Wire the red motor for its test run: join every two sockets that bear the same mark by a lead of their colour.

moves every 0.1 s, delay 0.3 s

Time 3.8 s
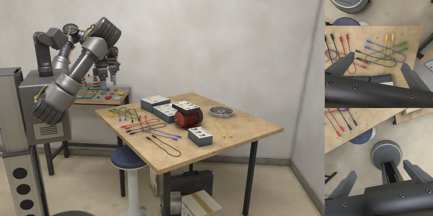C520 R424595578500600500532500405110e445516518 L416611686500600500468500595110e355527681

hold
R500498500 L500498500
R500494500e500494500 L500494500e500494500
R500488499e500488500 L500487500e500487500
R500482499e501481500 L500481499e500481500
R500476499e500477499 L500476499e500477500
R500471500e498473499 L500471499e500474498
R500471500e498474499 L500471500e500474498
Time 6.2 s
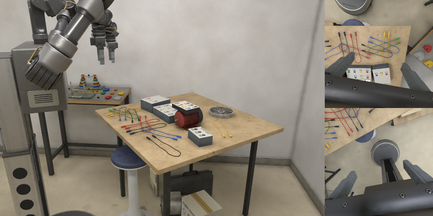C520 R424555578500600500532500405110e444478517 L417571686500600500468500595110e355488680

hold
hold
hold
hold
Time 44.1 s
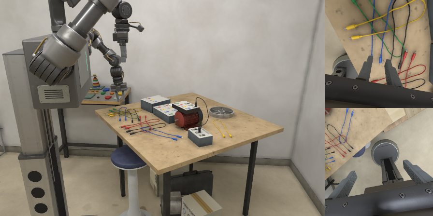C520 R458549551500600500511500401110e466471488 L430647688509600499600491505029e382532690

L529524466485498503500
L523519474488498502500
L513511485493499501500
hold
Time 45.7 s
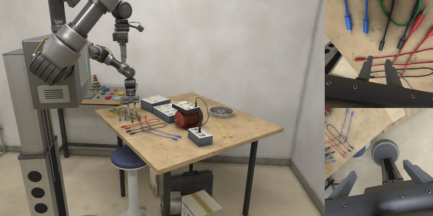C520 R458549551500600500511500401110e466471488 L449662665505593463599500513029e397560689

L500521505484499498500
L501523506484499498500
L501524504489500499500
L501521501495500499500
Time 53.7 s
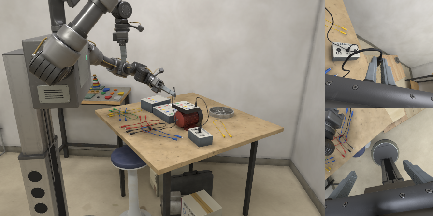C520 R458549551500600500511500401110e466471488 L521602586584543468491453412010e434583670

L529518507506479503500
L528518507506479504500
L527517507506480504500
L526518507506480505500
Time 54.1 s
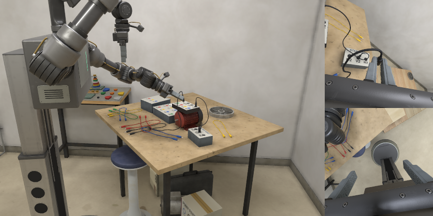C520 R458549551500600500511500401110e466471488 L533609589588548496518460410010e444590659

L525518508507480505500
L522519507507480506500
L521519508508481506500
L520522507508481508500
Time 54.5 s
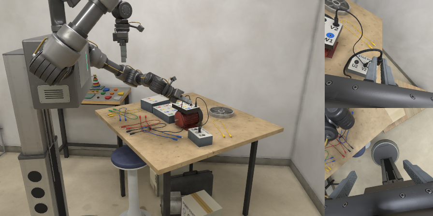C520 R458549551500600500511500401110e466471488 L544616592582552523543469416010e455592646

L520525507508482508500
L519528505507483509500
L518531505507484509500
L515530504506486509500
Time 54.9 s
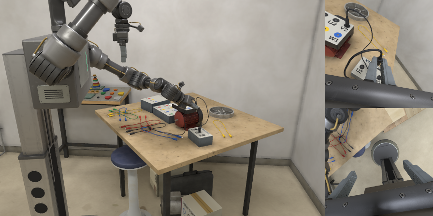C520 R458549551500600500511500401110e466471488 L552625595568555548566482427010e464593630

L511524503505489507500
L505515502503493505500
hold
hold
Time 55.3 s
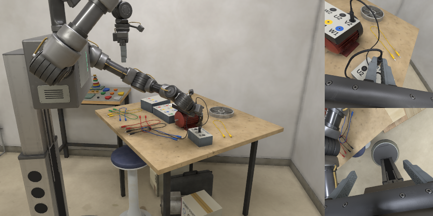C520 R458549551500600500511500401110e466471488 L559636597549557566581497442010e472591611

hold
L490500510
L482502517
L481513519500500499500
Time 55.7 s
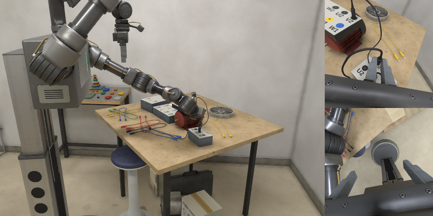C520 R458549551500600500511500401110e466471488 L559638598545557569584500445010e474589604

L488524512
L494530506
L499528501
L500523499
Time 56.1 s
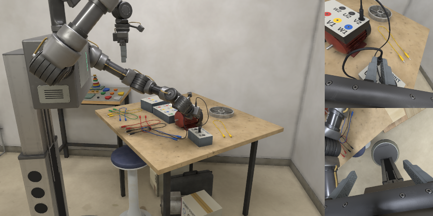C520 R458549551500600500511500401110e466471488 L554641603545557568584500445010e470593612

L500516499
L500509501
L500506501
L501505501
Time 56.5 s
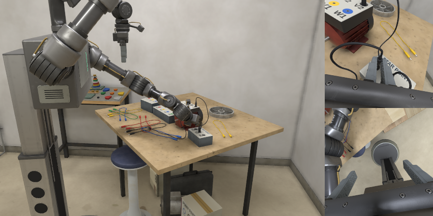C520 R458549551500600500511500401110e466471488 L553651604545557569584500445010e469595610

L501506500
L501508500
L500511500
L500517500
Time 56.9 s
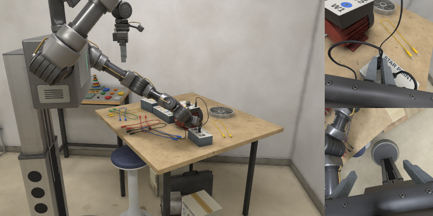C520 R458549551500600500511500401110e466471488 L553654604545557568584499445010e469595609

L500519501
L500516501
hold
hold
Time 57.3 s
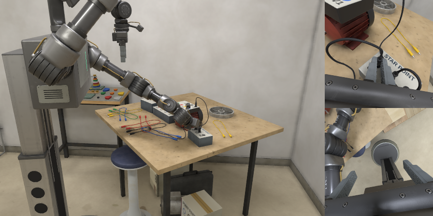C520 R457549551500600500511500401110e466471488 L553657604545556569584499446010e469596606

hold
hold
L500506501
L500501501498501502516
L500500501
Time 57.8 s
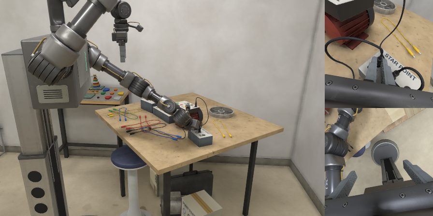C520 R457549551500600500511500401110e466471488 L553658604546555570584499446010e470596604

hold
hold
L498496498
L494485490
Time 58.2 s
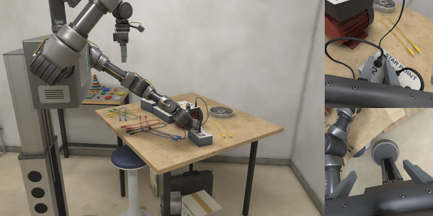C520 R458549551500600500510500401110e466471488 L554658604546557569583500445026e469596606

L491472483500501501500
L493462477501506501500
L497459475503512501500
L504462476504517500500
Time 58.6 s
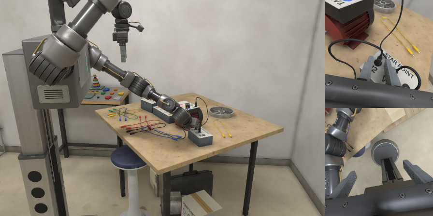C520 R458549551500600500511500401110e466471488 L552654602546557568583499445026e469596607

L509469480505519500500
L511474482505519501500
L511476482505520502500
L509479482505520502500
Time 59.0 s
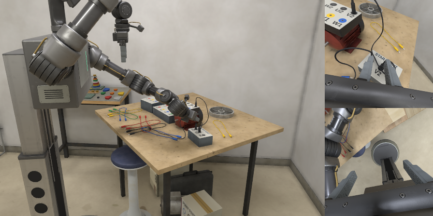C520 R458549551500600500511500401110e466471488 L552640593556555562573502431026e469594613

L507482485505520503500
L504486486505519504500
L503489488506519504500
L501495488506519505500e498496515
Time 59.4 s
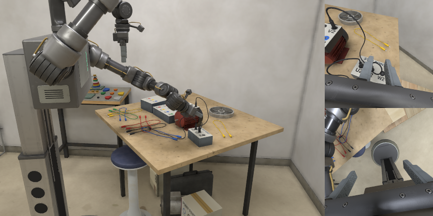C520 R458549551500600500511500401110e466471488 L556631586570553548552509415026e471589618

L499499490506519506500e497497515
L495502493506519508500
L493502495506518508500
L490504498507517509500
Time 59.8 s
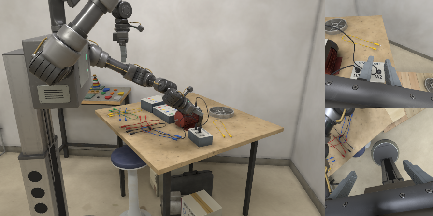C520 R458549551500600500511500401110e466471488 L557627581577554534528519406026e471586623

L489503500507517509500
L486503504507517511500
L484502506507516512500
L481502509507515512500
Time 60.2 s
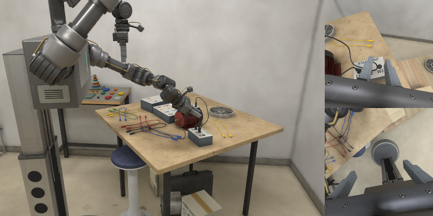C520 R458549551500600500511500401110e466471488 L554628579577561520502529404026e469586628

L479502512507514513500
L476504515507513514500e501495505
L474508517508512515500e506484509
L472512521508512515500e506476516
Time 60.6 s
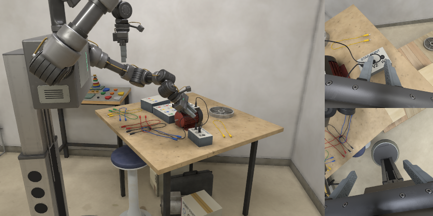C520 R458549551500600500511500401110e466471488 L547629582570570510476536410026e467588632

L469516525508511516500e505471519
L466521529508509517500e502472522
L464524532508509518500e500473522
L462527534507508519500e498477520
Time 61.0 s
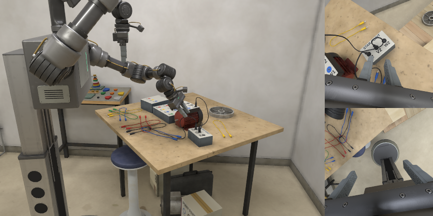C520 R458549551500600500511500401110e466471488 L537632589557582507454538420026e467584636

L461526535507507519500e498477519
L459524536507506519500e498475518
L457521538507505519500e499473515
L455517539507504519500e500471513
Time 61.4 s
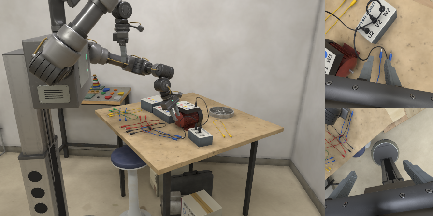C520 R458549551500600500511500401110e466471488 L522642601537592510437533430026e467574645

L453514540507503520500e501472510
L453510540506502520500e500472510
L453508541506500520500e500476507
L453510540506500520500e502479503
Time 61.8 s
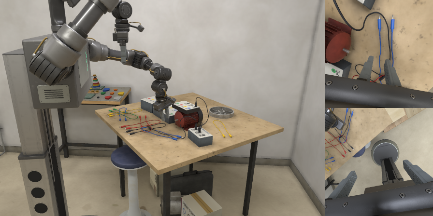C520 R458549551500600500511500401110e466470488 L505650616514598517425522437026e466564651

L455514537506500519500e504486498
L468522527504501514500e504499495
L482526516502500508500
L493520506501500503500
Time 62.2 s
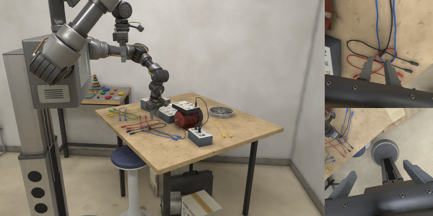C520 R458549551500600500511500401110e466470488 L487654631488596525421506439026e466555654

L498509501
hold
hold
hold
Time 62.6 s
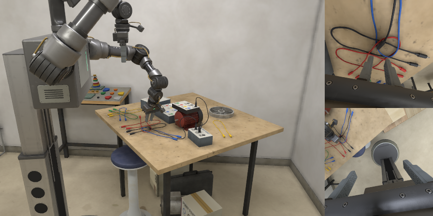C520 R458549551500600500511500401110e466471488 L480662637478594528421500439026e467556653

hold
hold
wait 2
L502504498501506500496
L503509496501513500500
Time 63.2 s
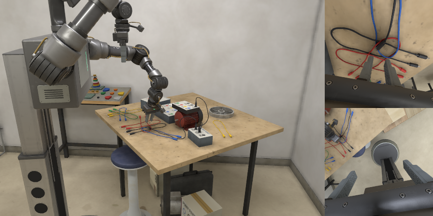C520 R458549551500600500511500401110e466470488 L480662637479594528421500439026e467557652

L504514495501519501500
L503516496501519501500
L503519497501515501500
L501520498501509500500
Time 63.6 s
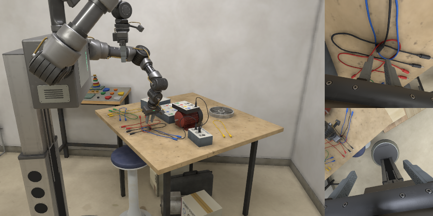C520 R458549551500600500511500401110e466470488 L481664636482593531415500448026e468558651

L498515498501505500500
L494506497
L492500497
L491500497
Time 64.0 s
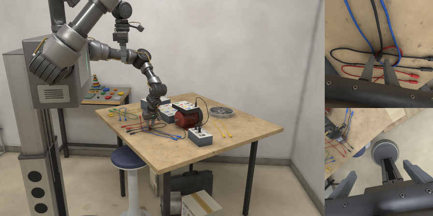C520 R458549551500600500511500401110e466470488 L482672635486593535407500464022e470562646

L494502498
L498504499
hold
hold
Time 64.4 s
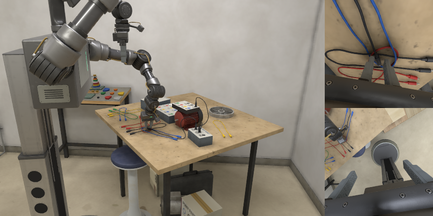C520 R458549551500600500511500401110e466470488 L479673634487593535406500465022e470564646

hold
L500500500500500500478
hold
hold
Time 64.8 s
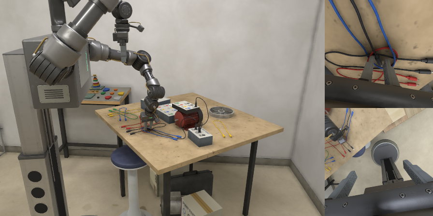C520 R458549551500600500511500401110e466470488 L479674634487593535406500465022e470565646

hold
hold
L500501500
L501492500499499499500
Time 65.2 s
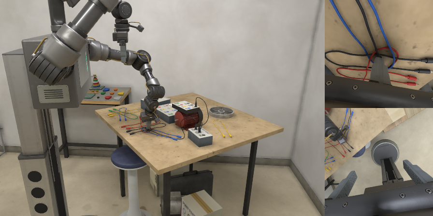C520 R458549551500600500511500401110e466470488 L479673634487593535406500465000e470565646

L504475500498499497500
L510459501496498494500
L516450501493497491500
L515458501493497492500
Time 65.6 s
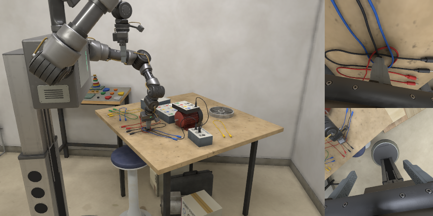C520 R458549551500600500511500401110e466471488 L479671634487593535407500464000e470564646

L510476500495498495500
hold
hold
hold
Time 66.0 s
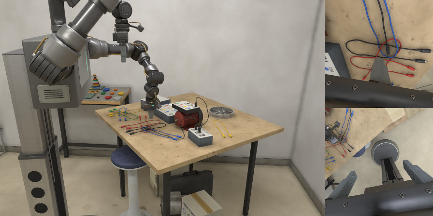C520 R458549551500600500511500401110e466470488 L484655634496596527408507461000e465551656

L499500500
hold
L497494501499497500528
L494485502497491500500e494488508
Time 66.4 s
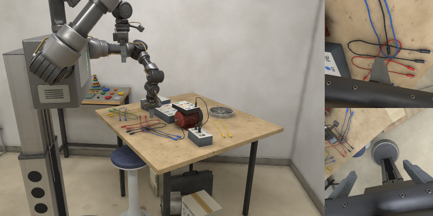C520 R458549551500600500511500401110e466470488 L485654634496597526408507461000e464550657

L490482503496486499500
L486486503495483499500
L483500503494481500500
L484518504493481501500
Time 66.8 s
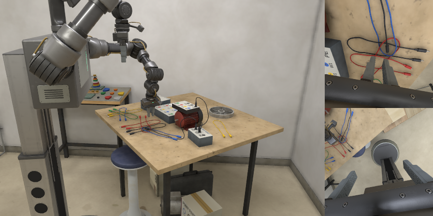C520 R458549551500600500511500401110e466470488 L483651635495597523411506454025e463548659

L486532504495484501500
L491536503497489500500
L495528501498494500500
L498515500
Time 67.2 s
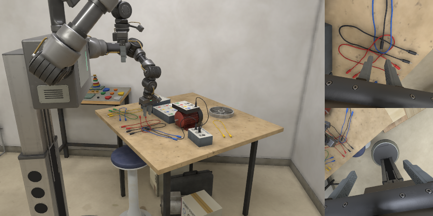C520 R458549551500600500511500401110e466471488 L477653636490599514425502434028e457548665

hold
hold
hold
L501506499505500504493
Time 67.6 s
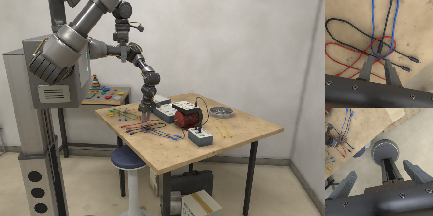C520 R458549551500600500511500401110e466471488 L475662636489599511431500428028e454555666

L503513497509500509500
L505520495512500513500
L505522495512500513500
L503523496509500509500
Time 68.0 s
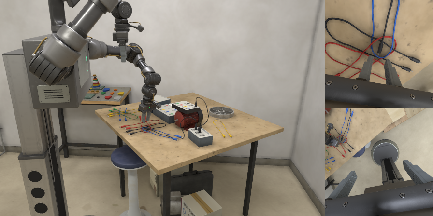C520 R458549552500600500511500401110e466471488 L475664636486598514431500428028e456556665

L500521498505501504500
L499514500
hold
hold
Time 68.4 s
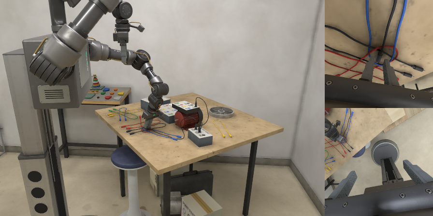C520 R458549551500600500510500401110e466470488 L477672635472592527431500428021e468564648

L500500500500500500479
hold
L500500500
hold
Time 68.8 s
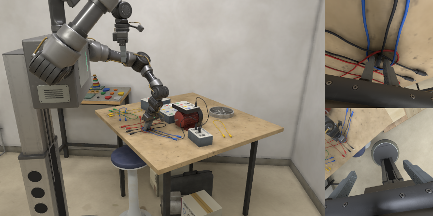C520 R458549551500600500511500401110e466470488 L477675635472592528430500428021e469567646

L500497500
L503482500499499498500
L507464500498499495500
L514450500497498490500e491460527
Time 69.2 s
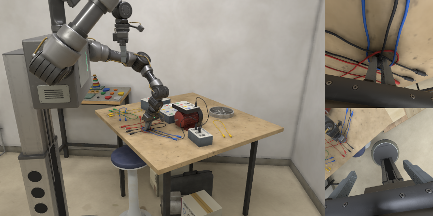C520 R458549551500600500511500401110e466471488 L477675635472592528430500428010e469567646

L518449501496497487500e487458529
L514465501497497490500
hold
hold
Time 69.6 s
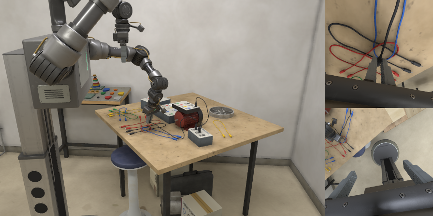C520 R458549551500600500511500401110e466470488 L481661635480595525432505427010e467558652

L501501500500500500500
hold
hold
L511482501497498493500
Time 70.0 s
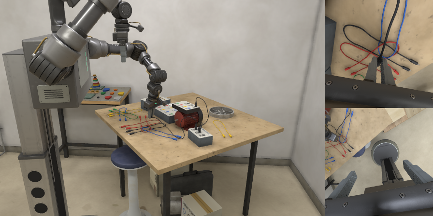C520 R458549551500600500511500401110e466471488 L483655635486596522433507426010e464551657

L524465502494497486500
L533455504492496481500
L534459505492496481500
L536461506492495481500
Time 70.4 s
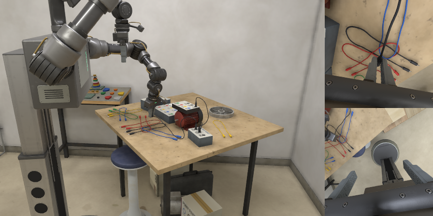C520 R458549551500600500511500401110e466471488 L486651635491597520435509425010e463550658

L538462506491495481500
L540463507491495481500
L541465508490496481500
L542466508490496482500e477493515
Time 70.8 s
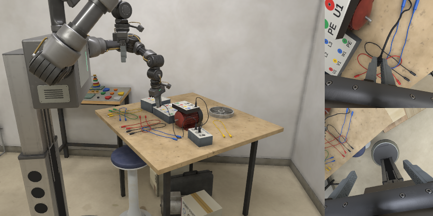C520 R458549551500600500511500401110e466471488 L499635638515598510443517420010e453541669

L543467510489496482500e480497513
L544467510489496482500e482500511
L546468511488496482500e485502509
L547469512488497482500
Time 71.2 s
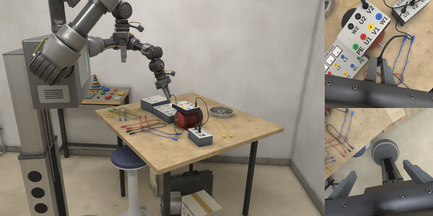C520 R458549551500600500511500401110e466471488 L515621641538592499452519414010e443537676

L549469513488497482500
L549471514487497483500
L550474514487497483500
L549478513487498483500
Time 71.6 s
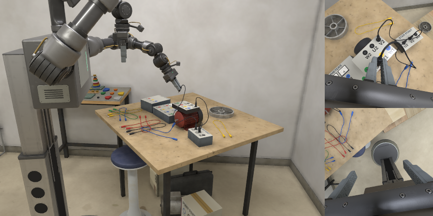C520 R458549551500600500511500401110e466471488 L533609645559580488460515409010e438537679

L546485511487498483500
L528500502487499485500
L506517491489499488500
L482529480493499492500
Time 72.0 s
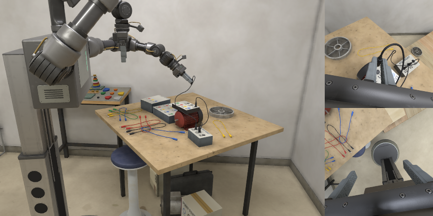C520 R458549551500600500511500401110e466470488 L552599651575562478466507406010e439541679

L467533475
L465531477
L473527482
L486518490
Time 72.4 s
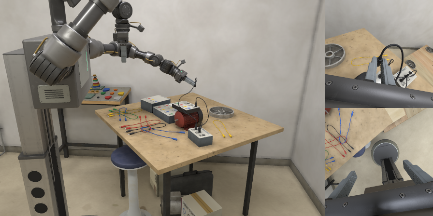C520 R458549551500600500511500401110e466471488 L553605647584547472468501405010e438551679

hold
hold
hold
L499499499
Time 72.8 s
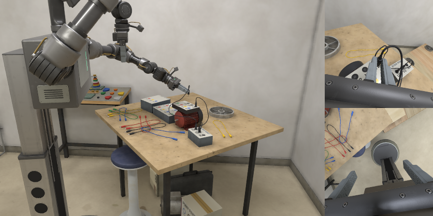C520 R458549551500600500511500401110e466471488 L544614641584547472468500405010e432556681

hold
hold
hold
hold
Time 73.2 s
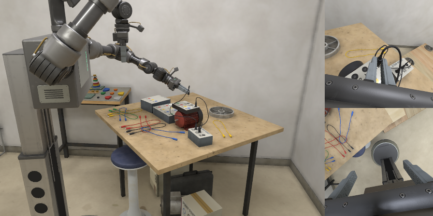C520 R458549551500600500511500401110e466471488 L544614641584547472468500405010e432556681

hold
hold
hold
L509500509e508497497
